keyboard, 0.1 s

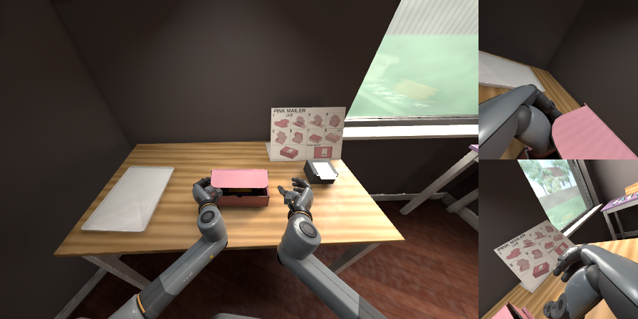R 181 459 382, -33 40 85, 92 -7 39, 45, tips 16 16 124, 26 78 125, 6 78 124, -15 78 121. L -116 507 444, 32 34 88, 94 0 -34, 0, tips 16 -38 122, 24 -54 124, 6 -54 124, -14 -61 120. Base. Head 6 41. Camera 1428, 0 66 76, 100 0 0

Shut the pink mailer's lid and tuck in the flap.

R> d3 r10 w8 k2 q3 l4 z15
